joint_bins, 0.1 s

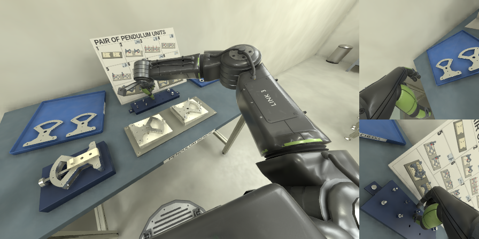R joints 104 14 -109 77 64 -64 51, 632 -53 29, 12 -29 -95, 96 27 4, 5, tips 15 32 124, 16 62 125, 7 44 74, -10 40 66, -21 39 59. L joints 109 86 -75 104 80 -91 30, 420 481 181, 1 0 -100, -96 -26 0, 80, tips 15 1 124, 24 -95 125, 7 -94 125, -10 -40 66, -22 -39 60. Torso joints 291. Base. Camera 97 -24 409, 64 -22 -74, -33 -94 0

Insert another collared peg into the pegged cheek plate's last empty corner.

128 128 128 127 128 128 128 4 128 132 129 128 126 129 128 128 128 128 128 128 128 128 128 128 128 128 128 128 128 128 214 128 128 128 128 128 128 128 128 128 128 128 128 128 128 128 128 128 128 128
